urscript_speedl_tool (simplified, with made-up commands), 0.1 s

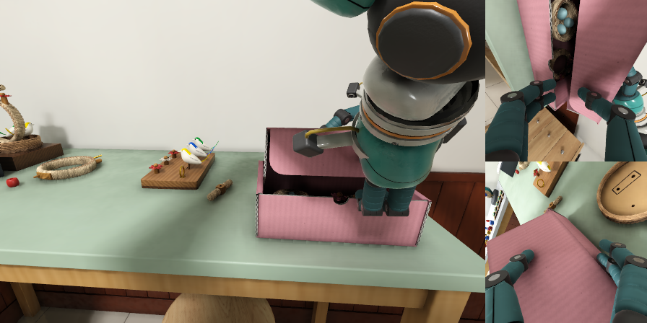R 163 122 409, -70 71 -1, 57 57 59, 99, tips 0 -59 145, 12 58 147, -12 56 147. L 165 114 273, 32 64 70, 6 -75 66, 32, tips 0 26 144, 12 -23 146, -12 -23 146. Base. Head 5 19. Camera 225, 0 32 95, 100 0 0

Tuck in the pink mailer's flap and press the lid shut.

right: speedl(in_tool([0.000, 0.000, 0.000, 0.00, 0.00, 0.00]), a=5)
right: rq_move(57)
right: set_thumb([0.000, 0.000, 0.000])
right: set_index([0.000, 0.000, 0.000])
right: set_middle([0.000, 0.000, 0.000])
left: speedl(in_tool([0.000, 0.000, 0.000, 0.00, 0.00, 0.00]), a=5)
left: rq_move(190)
left: set_thumb([0.000, 0.000, 0.000])
left: set_index([0.000, 0.000, 0.000])
left: set_middle([0.000, 0.000, 0.000])
set_base([0.000, 0.000, 0.00])
set_head([0.00, 0.00])
